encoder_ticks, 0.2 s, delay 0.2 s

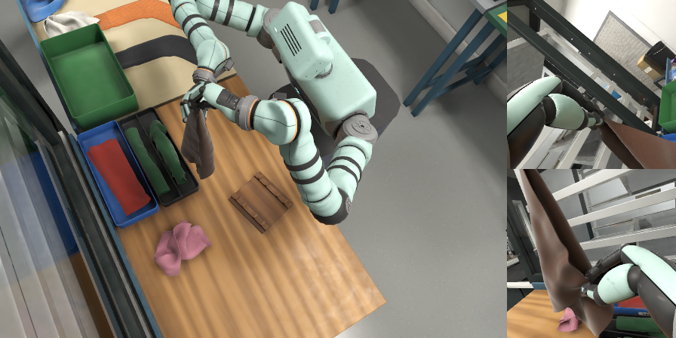R joints 115 67 -61 125 62 -56 147, 545 33 1060, 14 90 -41, 98 -6 20, 0, tips 12 39 102, 17 46 105, 4 45 104. L joints 127 62 -32 81 121 -85 31, 575 95 1262, 41 -46 -79, -45 65 -61, 0, tips 13 -38 105, 18 -42 105, 3 -36 103. Torso joints 73. Base. Camera 741 506 1938, -27 -31 -91, -87 49 8
3358,2809,1358,3476,2749,1414,3723,0,12,39,102,17,46,105,4,45,104,3490,2756,1682,2967,3427,1081,2395,0,13,-38,105,18,-42,105,3,-36,103,73,0,0,2048

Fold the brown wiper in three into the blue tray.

3410,2860,1333,3453,2856,1395,3601,0,15,53,95,17,33,99,4,41,102,3488,2762,1658,2991,3365,1099,2444,0,16,-60,94,16,-25,97,4,-31,101,73,0,0,2048
